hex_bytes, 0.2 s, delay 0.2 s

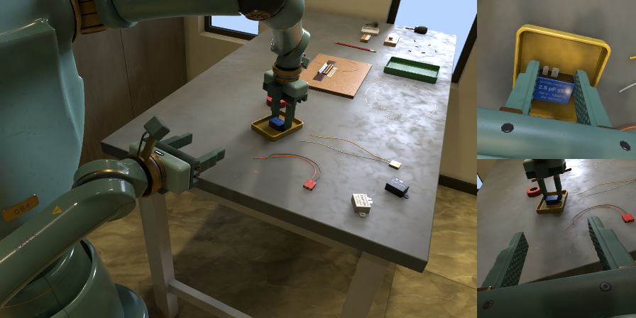R -53 387 554, 58 17 80, 81 0 -58, 66. L 128 502 847, 1 100 1, 63 0 -78, 37. Camera 1322, 2 60 80, 100 -3 0

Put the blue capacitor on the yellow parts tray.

80080080080080080066D800800800800800800876
